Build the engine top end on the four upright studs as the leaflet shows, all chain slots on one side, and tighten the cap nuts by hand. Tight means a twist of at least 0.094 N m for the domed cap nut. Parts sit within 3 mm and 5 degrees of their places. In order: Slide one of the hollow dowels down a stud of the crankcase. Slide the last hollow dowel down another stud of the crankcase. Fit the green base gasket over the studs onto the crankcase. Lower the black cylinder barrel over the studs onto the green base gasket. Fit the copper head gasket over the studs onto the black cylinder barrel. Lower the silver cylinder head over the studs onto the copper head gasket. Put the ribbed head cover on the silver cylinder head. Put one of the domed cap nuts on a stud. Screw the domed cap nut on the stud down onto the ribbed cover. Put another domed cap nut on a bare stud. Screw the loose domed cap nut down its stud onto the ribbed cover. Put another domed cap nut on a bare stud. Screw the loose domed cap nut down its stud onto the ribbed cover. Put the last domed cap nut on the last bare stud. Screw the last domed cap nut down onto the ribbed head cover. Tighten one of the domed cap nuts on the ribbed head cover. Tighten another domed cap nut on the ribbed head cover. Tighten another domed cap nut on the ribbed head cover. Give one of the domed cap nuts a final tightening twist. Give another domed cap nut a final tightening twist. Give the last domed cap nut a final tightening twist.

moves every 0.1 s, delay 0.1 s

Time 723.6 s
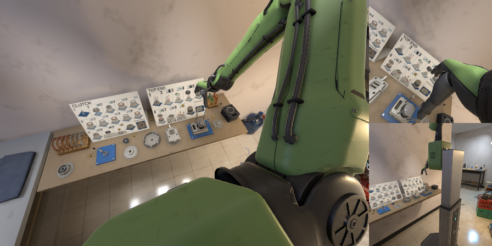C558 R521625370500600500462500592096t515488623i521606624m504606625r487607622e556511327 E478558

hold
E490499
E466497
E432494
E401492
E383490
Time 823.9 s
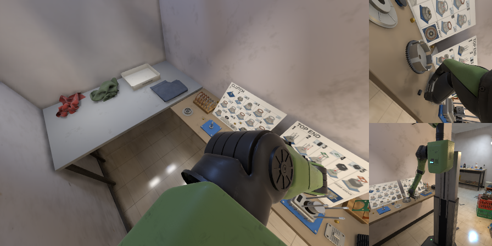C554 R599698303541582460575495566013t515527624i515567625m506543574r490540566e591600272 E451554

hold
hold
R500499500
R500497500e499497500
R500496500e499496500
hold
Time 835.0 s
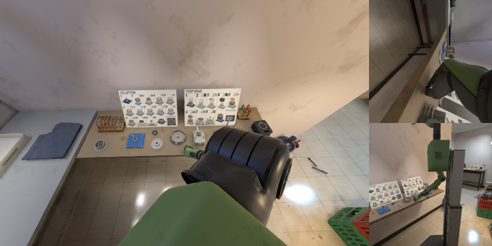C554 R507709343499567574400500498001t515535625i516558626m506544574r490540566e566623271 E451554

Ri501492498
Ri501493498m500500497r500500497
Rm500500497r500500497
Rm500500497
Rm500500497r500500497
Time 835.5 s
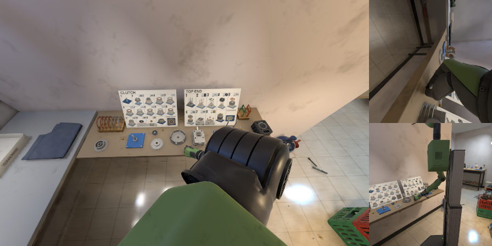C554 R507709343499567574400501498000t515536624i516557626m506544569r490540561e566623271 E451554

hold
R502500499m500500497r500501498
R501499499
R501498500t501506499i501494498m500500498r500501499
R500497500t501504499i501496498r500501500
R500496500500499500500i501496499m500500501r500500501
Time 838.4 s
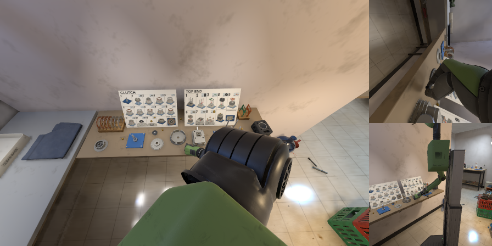C554 R508705345499567574400501497000t515535624i516557626m506544567r490542560e569621272 E451554

R500489500500499500500
R500487500500498500500
R501486499
R500491500500499500500
R500497500
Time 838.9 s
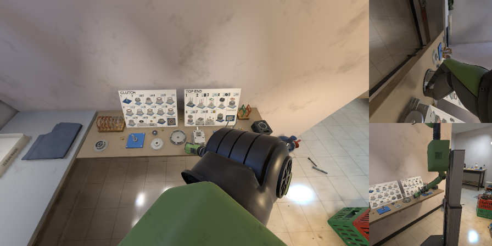C554 R508698344497568573400501494000t515535624i516557626m506544567r490542560e574617273 E451554

hold
hold
R500498500
R500493500e500493500
R500490499e499489499
R500491499e499491499
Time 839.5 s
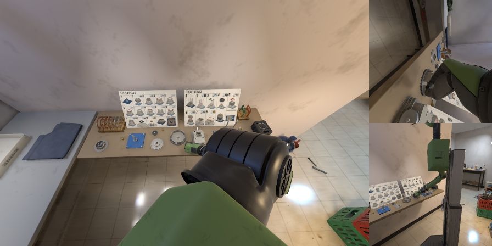C554 R508698344496568574400501494000t515535624i516557626m506544567r490542560e574617273 E451554

Re500497500
hold
hold
hold
hold
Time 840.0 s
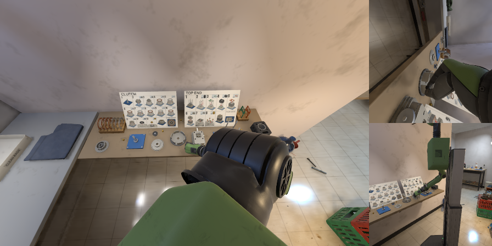C554 R508698344496568574400501494000t515535624i516557626m506544567r490542560e574617273 E451554

R500491510494504509500
R501484521488509519500t501505499m500500501
R507483525484510522500
R513486523483509520500
R518487521481509518500
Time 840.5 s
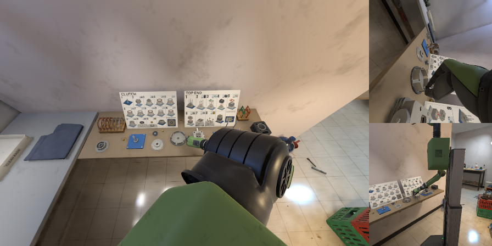C554 R510692353484579559404474510000t516536624i516557626m506544568r490542560e579611283 E451554

R520486521480509517500
R522485520480508516500
R524484520479508515500
R525482520478508514500
R525480520477508513500
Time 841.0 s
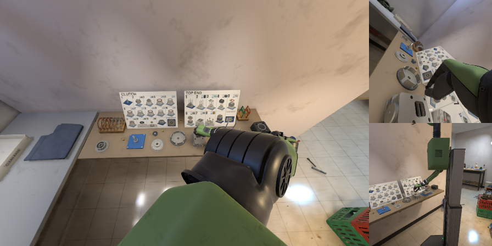C554 R522684363467590530418457538000t516536624i516557626m506544568r490542560e584600298 E451554

R525477520476508512500
R525474520476508511500
R524471521475508509500
R523469521475509509500
R521466522474509508500
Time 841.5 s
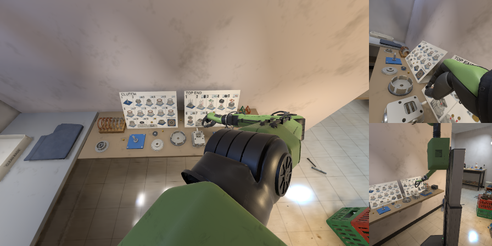C554 R534669372452587496433467567000t516536624i516557626m506544568r490542560e586585311 E451554

R519464522474509507500
R517461522474509506500
R514462520475509505500
R507475512484507503500
R502491504494503501500
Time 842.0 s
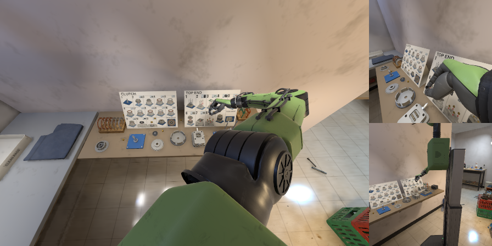C554 R542650382441575469447493585000t516536624i516557626m506544568r490542560e584572322 E451554

hold
hold
hold
hold
B497500495
B490500481
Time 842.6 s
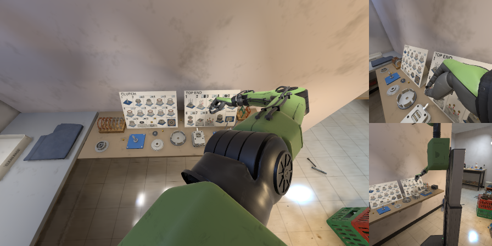C554 R542650382441574469448494585000t516536624i516557626m506544568r490542560e584572321 E451554

R502499498 B481501462
R505499497 B473501448
R506499496 B471501444
B474501451
B482501464
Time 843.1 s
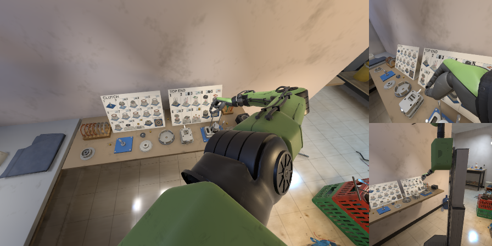C554 R542650382440574469448494585000t516536624i516557626m506544568r490542560e582572322 E451554

R494500502 B492500485
R493500503
hold
hold
hold
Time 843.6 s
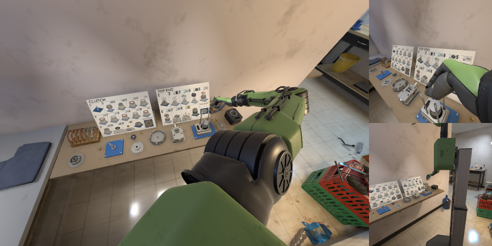C554 R542650381441574469448494585000t516536624i516557626m506544568r490542560e584572321 E451554

R502499497
hold
hold
hold
hold
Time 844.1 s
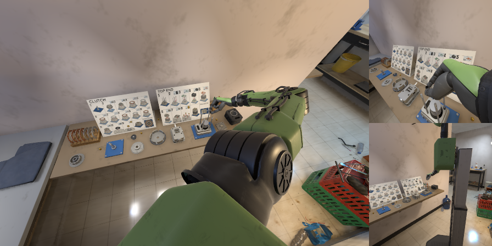C554 R542650382441574469447494585000t516536624i516557626m506544568r490542560e584572322 E451554

hold
R507504497499502500500
R513509495499504500500
R513510495499504500500
R509507496499503500500
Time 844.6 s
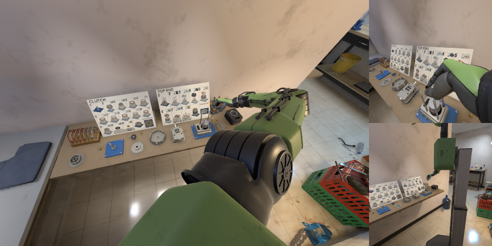C554 R546652380440574470450495587000t516536624i516557626m506544568r490542560e585574320 E451554

R506504497
hold
hold
R500500500
hold
hold
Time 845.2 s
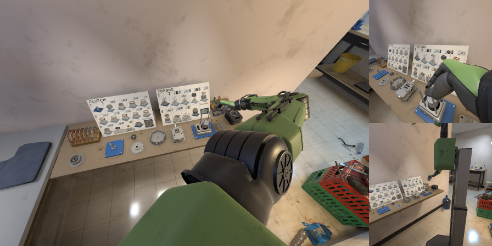C554 R548654380439574471452496588000t516536624i516557626m506544568r490542560e585575319 E451554

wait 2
R500504502500503499500
R500508504499507499500
R500509504499507500500
R500508502500505500500
R500507501500504500500
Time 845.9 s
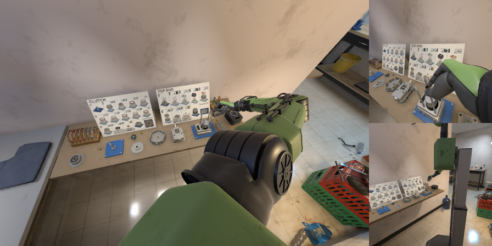C554 R548657381437574475459497591000t516536624i516557626m506544568r490542560e585577317 E451554

R500506500500503500500
R500504500500502500500
R500502500
R500501500
hold
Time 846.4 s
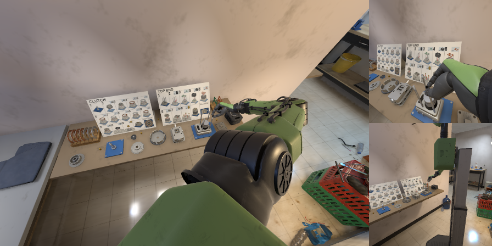C554 R548659381436574478463497593000t516536624i516557626m506544568r490542560e585579316 E451554

R500500500500500500500
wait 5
R500501500
R500501500500501500500
R500501500
R500501500500501500500
R500502500500501500500
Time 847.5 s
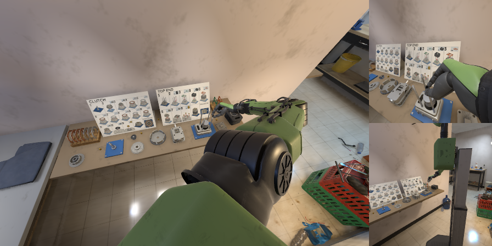C554 R548660381436574478464496593000t516536624i516557626m506544568r490542560e585579316 E451554

R500502500
hold
hold
hold
R499501500500501500500
R499502500
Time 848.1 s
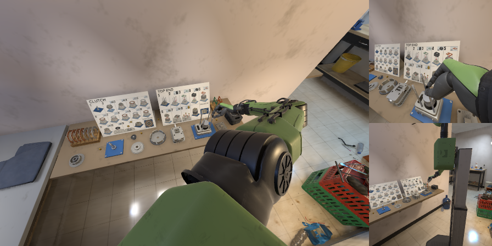C554 R548661381436574479466496594000t516536624i516557626m506544568r490542560e585580316 E451554

R500502500500501500500
R500503499500501500500
R500503499500501500500
R500503500500501500500
R500502500500501500500
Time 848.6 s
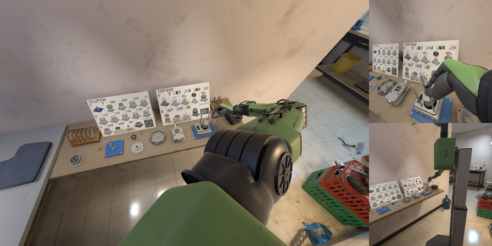C554 R548662381436574481468496595000t516536624i516557626m506544568r490542560e585581315 E451554

R499502500500501500500
R499503500500501500500
R499503500500501500500
R499501500500501500500
hold
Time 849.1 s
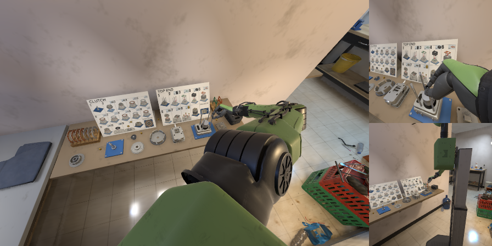C554 R548663381435574482470496595000t516536624i516557626m506544568r490542560e585582315 E451554

hold
R499502500t499505498i500494498
R499503500500501500500t499506498m500500499r500500499
R499504500500502500500t499507498i501493498m500500498
R500504500500502500500m500500497r500500498
R499504500
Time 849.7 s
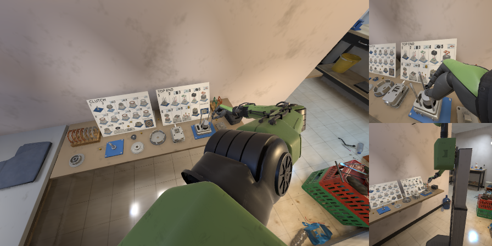C554 R548664382435574483471496596000t516535624i516556626m506544566r490542559e585583314 E451554

R499504500500502500500r500500498
Rm500500499
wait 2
Rt500504499i500497499
Rt500501500i500501500
Rt500499500i500502500
Rt500497500i500503500
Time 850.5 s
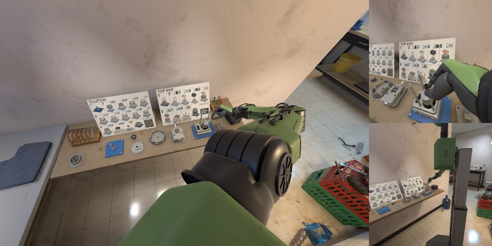C554 R548665382434574484473496596002t516534625i516556626m507544565r490542557e585583313 E451554

Rt500496500i499504500
Rt500495500i499507500m500500502r500499502
R500500499m500498504r500499505
Rt500499500m500498505r500499506
Rm500498504r500499506
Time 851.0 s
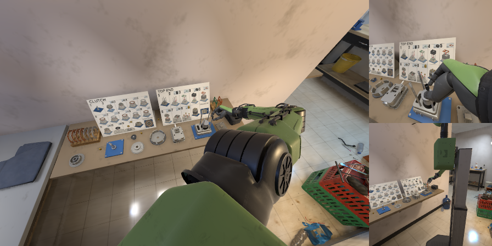C554 R548665381434574484473496596010t515528625i515564625m507543568r490541562e585584313 E451554

Rm500500502
Rm500500502
Rm500500502r500500501
Rm500500502
Rm500501502
R499499500500499500500
R498496500500498500500
R497496499500498500500m499501501
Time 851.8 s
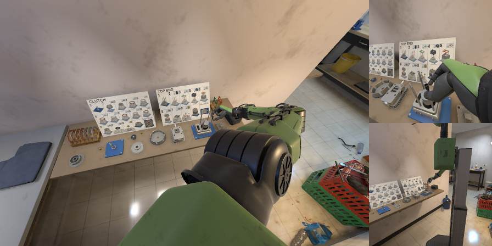C554 R548665381435574484472496596010t516529625i515564625m507543573r490540566e585583314 E451554

R498498499
hold
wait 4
Rt499505500i500496500
Rt499506500i500495500
Rt499506500i500495500
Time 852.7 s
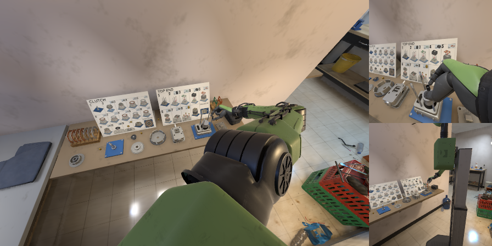C554 R547664381435574483471496596007t515531625i515562626m506544574r490540566e585583314 E451554

Rt500504500i500494500
Rt500501499i500495500
Ri501494500
Rt501506499i501497499
Rt501511498i501493497m500500498r500501498
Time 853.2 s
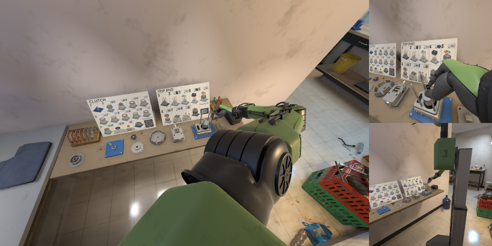C554 R547664381435574483471496596003t515533625i516556626m506544574r490540566e585583314 E451554

Rt501512497i501493497m501500497r500500497
Rt501511497r500500497
Rt501509497m500500497r500500497
Rm500500497r500500497
Rm500500497r500500497
hold
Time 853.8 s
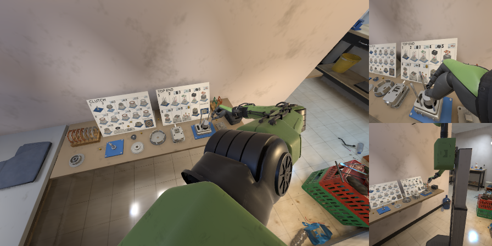C554 R547664381435574483471496596001t515535625i516556626m506544569r490540561e585583314 E451554

R500499500500499500500m500500497r500501498
R500498501
R500498501
R500498500500499500500m500501498r500501499
R500498500
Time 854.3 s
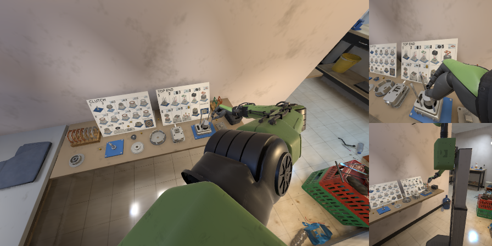C554 R547664381435574482470496595001t515535625i516556626m507544566r490542558e585582314 E451554

hold
hold
hold
hold
R499500500
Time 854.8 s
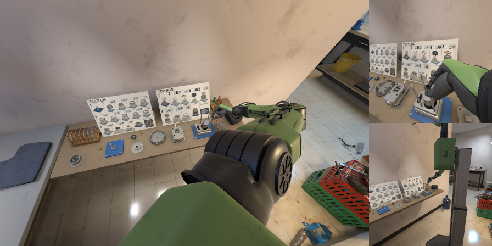C554 R547663381435574482470496595001t515535625i516556626m507545565r490542558e585582314 E451554

hold
R499501500
hold
hold
hold
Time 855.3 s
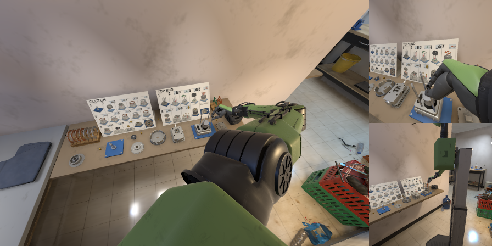C554 R547664381435574482470496595001t515535625i516556626m507545565r490542558e585582314 E451554

R499501500500501500500
hold
R499501500
R500502500500501500500
hold
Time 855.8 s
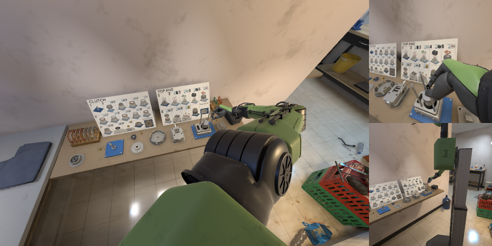C554 R547664381435574483471496596001t515535625i516556626m507545565r490542558e585583314 E451554

R499502500
R499502500500501500500
hold
hold
hold
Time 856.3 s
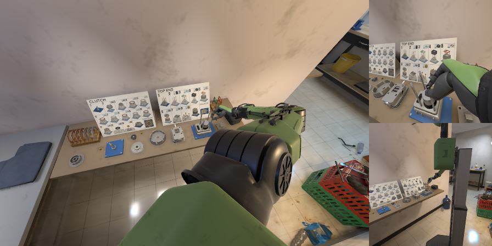C554 R547665381435574484472496596001t515535625i516556626m507545565r490542558e585583313 E451554

R500502500500501500500
R500503500
R499504500500502500500
R499504500
R500503500500502500500
R500503500
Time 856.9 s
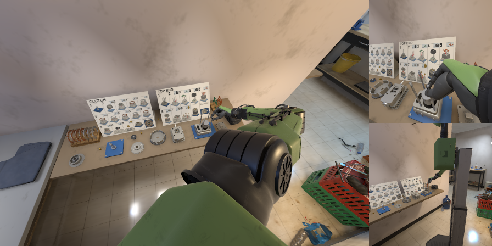C554 R547667381434574486475496597001t515535625i516556626m507545565r490542558e585585313 E451554

hold
R499501500
hold
hold
R499502500
R499507500e500506500
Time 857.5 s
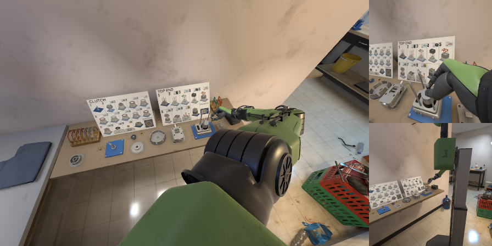C554 R547667381434574486476496597001t514535625i516556626m507545565r490542558e585585312 E451554

R500514500e500513500
R500521501e500520500
R500527501e500525498
R499529501e500527497
R500527501e500525498
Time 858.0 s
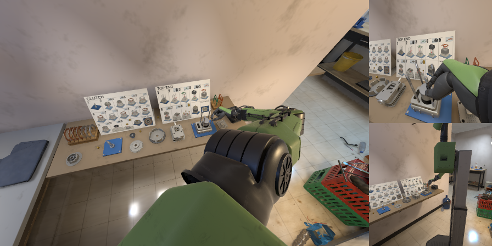C554 R547668381434574487476496597001t514535625i516556626m507545565r490542558e585587311 E451554

R500525501499499500500e500523499
R500524501e500522500
R499524501e500522500
R499523502e500522500
R500522501t503509498i501492497e500521501
